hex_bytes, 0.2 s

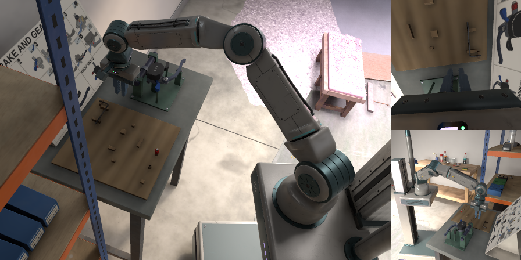R -117 908 792, 1 100 -1, -93 1 38, 12. Base. Camera 1861, 11 80 58, 99 -14 0

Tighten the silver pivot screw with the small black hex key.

98692E8FB80C802791E40800800800
